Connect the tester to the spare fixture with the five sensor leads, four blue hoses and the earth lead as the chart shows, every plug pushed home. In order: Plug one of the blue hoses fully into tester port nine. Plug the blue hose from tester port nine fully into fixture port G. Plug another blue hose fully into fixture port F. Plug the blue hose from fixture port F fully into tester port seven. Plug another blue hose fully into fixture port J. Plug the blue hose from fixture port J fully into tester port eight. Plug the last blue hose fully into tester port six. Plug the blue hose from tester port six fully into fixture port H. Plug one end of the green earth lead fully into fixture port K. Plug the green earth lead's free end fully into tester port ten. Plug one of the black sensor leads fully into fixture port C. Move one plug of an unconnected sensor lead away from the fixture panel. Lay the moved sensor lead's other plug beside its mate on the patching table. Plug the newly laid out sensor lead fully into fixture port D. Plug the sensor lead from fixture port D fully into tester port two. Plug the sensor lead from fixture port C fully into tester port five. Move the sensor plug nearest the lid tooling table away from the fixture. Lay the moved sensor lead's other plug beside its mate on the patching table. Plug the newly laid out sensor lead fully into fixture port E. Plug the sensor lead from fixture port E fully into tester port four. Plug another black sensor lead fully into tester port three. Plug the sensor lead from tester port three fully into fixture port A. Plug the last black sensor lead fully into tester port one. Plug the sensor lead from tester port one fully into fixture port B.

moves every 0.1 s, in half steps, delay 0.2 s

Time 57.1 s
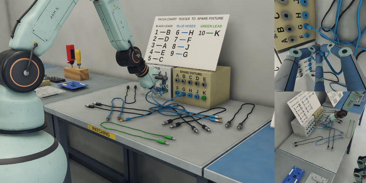C515 R523585556551566554427567488007t500488647i511503644m489503644e457465497

R534528539500478468500
R532528534502486479500t500500501
R528522528
R518512515
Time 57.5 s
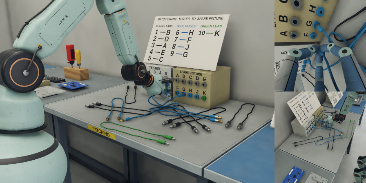C515 R530590565555553565450583475007t500488647i511503644m489503644e467475504

Rt500500499
Rt500500498
Rt500501497
R501500503
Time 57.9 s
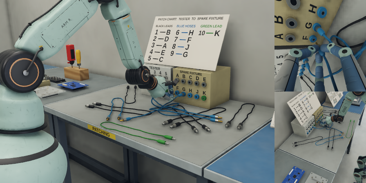C515 R533592567555551566452584475007t500488647i511503644m489503644e470480506

R508498507504502495500t500500501
R515498510507504492500t500500503
R513500510505504493500t500500504
R508504507t500501503
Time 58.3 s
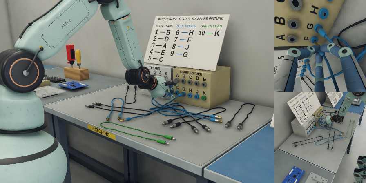C515 R534592568557549566453585477007t500488646i511503644m489503644e470481507

R503504508
R502504507t500502498
R503504508
R504502506
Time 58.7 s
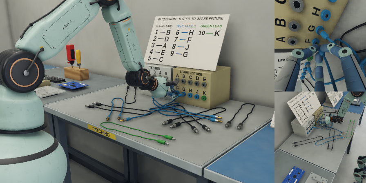C515 R535592570559547566455587479007t500488650i511503644m489503644e471483508

R505502504
R505500504
hold
hold
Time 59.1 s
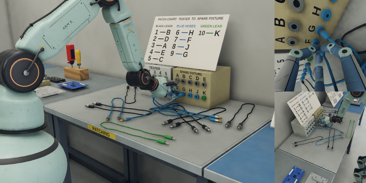C515 R536592570559547566455587479007t500488648i511503644m489503644e471483508

hold
R508502507
R514500514
hold
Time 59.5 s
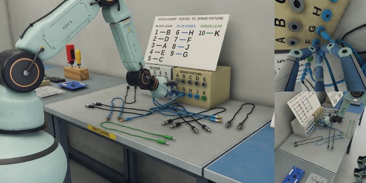C515 R536592571559547566455587479007t500488648i511503644m489503644e471483508

hold
Rt500499499
Rt500499498
Rt500492499i506507503m495506503
R503500503i507508503m494507503
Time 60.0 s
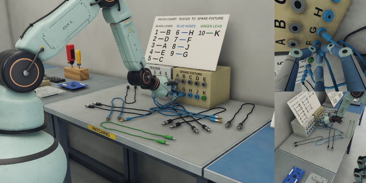C515 R537592572559547566455587479007t500488647i511503644m489504644e471483509

R502502501i508509503m493508503
R497504497499498504500m496504501
R494502493495496507500i505506502m499500500
R491502490491494512500i505506502
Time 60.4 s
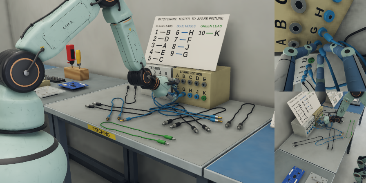C515 R537592572559547566455587479022t500481646i515508646m483511647e471483509

R490500487488494515500
R494500489m501499500
R498500495497498503500
Ri503502501
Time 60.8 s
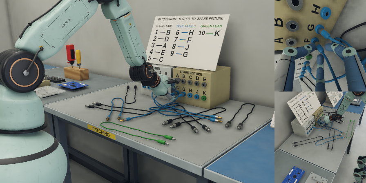C515 R535592570552556564449581471024t500481646i517511647m483510647e470480506

hold
Rt500506501i492494500m508495500
Rt500506500i482488489m519489489
Ri482488489m519489489
Ri483489488m517490488
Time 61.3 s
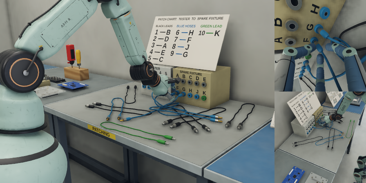C515 R535592570552557564449581470022t500482647i517511647m484509647e469479506

Rt500502499i483490487m518491486
Rt500504499m518492487
R502498501t500506499
Rt500508498m518493487
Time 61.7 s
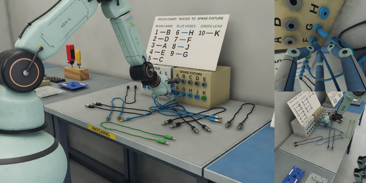C515 R535593570552557564449581470006t500485647i509505643m492503643e469480506

Rt500509497
Rt500509496
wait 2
R507500505
R510500508
R513498511
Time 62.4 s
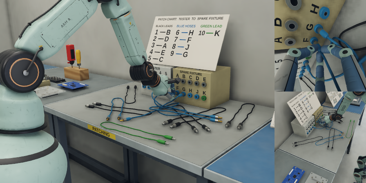C515 R535592570552556564449581470006t500486647i509505643m493503643e470480506

R518500515t500499500
R519500518t500498500
R519500518t500496501
R519500518
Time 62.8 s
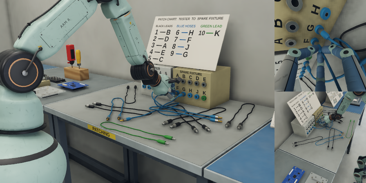C515 R535592570551557564449580470006t500487646i509507643m493505642e470480506

R519498518t500499501
Rt500502500
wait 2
R516500515
R512502513
R511502511
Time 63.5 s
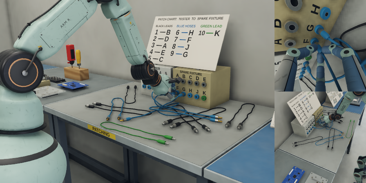C515 R536592570551558564448580470008t500485647i510507642m493505641e470480506

Rt500503499
Rt500505498
R516500515t500508497
R517500517t500510496
R519500518t500511495
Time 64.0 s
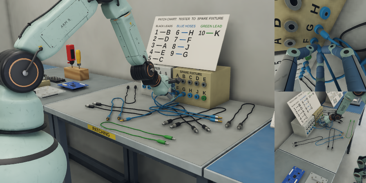C515 R535593570552557564449580470007t500484648i510506642m493504641e470480506

Rt500511494
hold
hold
hold
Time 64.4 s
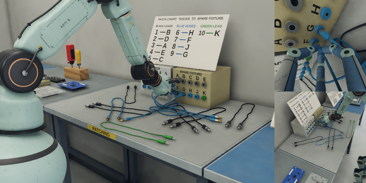C515 R536593571552557564448580470007t500486647i510508642m493506641e470480506

R512502513
R509504510
R508504507
R506504507
R509502510
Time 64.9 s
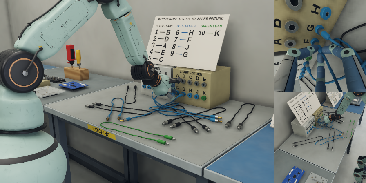C515 R536593571552557564449580470007t500487646i510507642m493505641e470480507

R513502511
R514502514
R516502515
hold
hold
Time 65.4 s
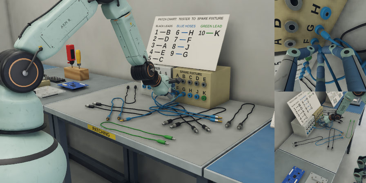C515 R536593571552557564449580470007t500487646i510507642m493506641e470481507

R511502511
hold
Rt500492501i499497501m501498500
R506504507t500490500i511504505m485507506
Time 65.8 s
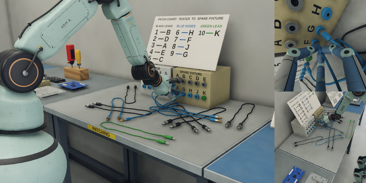C515 R536593572552557564449580470007t500487646i510507642m493506641e470481507

R501504503t500490501i513505506m482508507
R499506497t500495500i513505504m482508506
R495504492t500501500i509503503m496502501
R492500488m503499499
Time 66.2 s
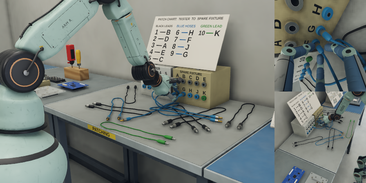C515 R537593572552556564449581470028t500477647i518510647m480511647e470481507

R487494484
R479482472i504504501
R470470461499502502500m502499499
R468470462501514515500i502503499
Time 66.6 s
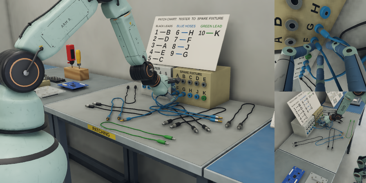C515 R534592569552557564449581470030t500479646i522511648m480512647e469480506

R473476470502528533500i498500499
R478480479502536539500i495498498
R482482480502538539500i495497499
R484486481503540537500
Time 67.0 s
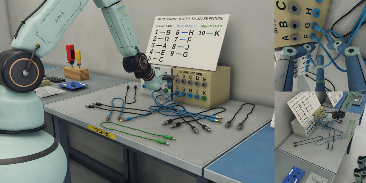C515 R528586561551564558433572480030t500479646i523513648m481511646e463471501

R485486483501540537500
R484488485501540535500
R486490486501542535500
R488490487502544533500
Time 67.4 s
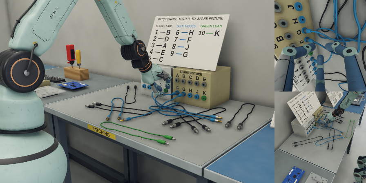C515 R524583557547577544414550504027t500479646i519511647m481511646e456464498

R488490487499544530500
R488492487498546527500
R488494487498548527500
R489494489498548527500
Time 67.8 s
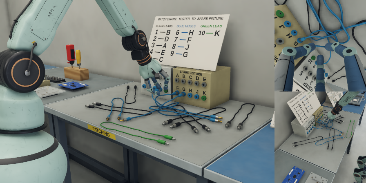C515 R521581553539587530411529535027t500479646i518511647m481511646e453462497

R489494489497548525500
R488494487495548524500
R488496487495548524500
R489498489494548521500
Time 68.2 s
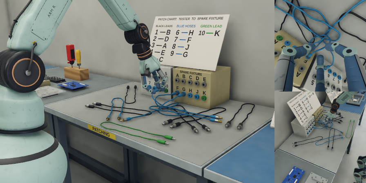C515 R518580550531594515426514565027t500479646i518511647m481511646e452462498

R491498490492548520500
R490498487491548522500
R490498487492550520500
R490500487488550519500
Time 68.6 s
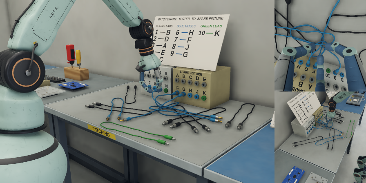C515 R516580547518598501453508588027t500479646i518511647m481511646e454464500

R492500488486548518500
R492502488486548518500
R491500486486548520500
R491502486484548519500
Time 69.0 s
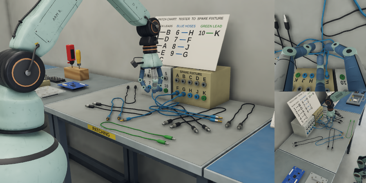C515 R513579544501599489488512599027t500479646i518511647m481511646e457468502

R491504486480548518500
R490504487478546517500
R490504487478546517500
R489506485476544517500
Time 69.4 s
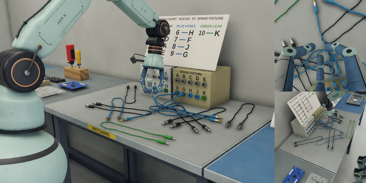C515 R510580540482596478521525594027t500479646i518511647m481511646e463474505

R489506483474542518500
R489508485471542519500
R487510484469542518500
R487514484469538520500
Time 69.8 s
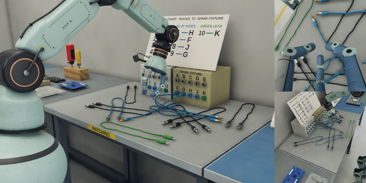C515 R507580537461587470546546576027t500479646i518511647m481511646e470482508

R485516483466536521500
R484522485464534520500
R482526485465530519500
R482530486478518513500
